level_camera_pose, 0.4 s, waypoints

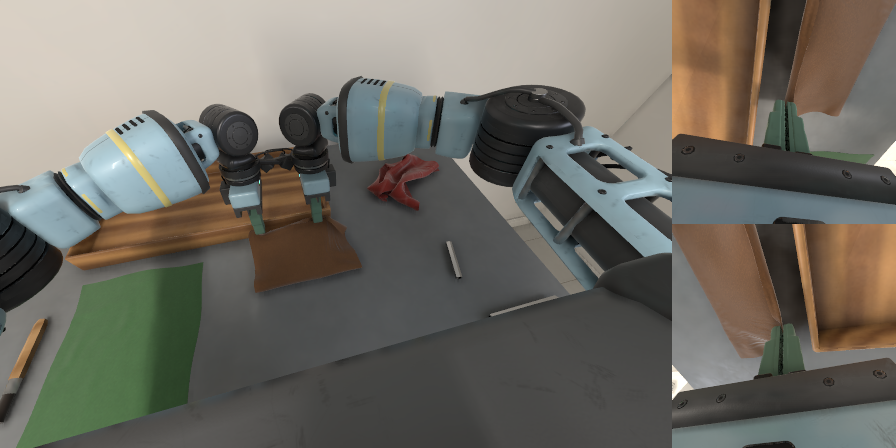R -43 430 365, 4 98 -18, -24 19 95, 2. L -165 430 333, 4 98 -18, 23 -19 -96, 2. Base. Head -14 52. Camera 498, 0 78 62, 100 0 0
R489608341504598482476519595002 L459607333504598482523481404002 B500500500 E500500

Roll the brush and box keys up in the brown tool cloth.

R489610342502599488476512596003 L459610334503599488523488403003
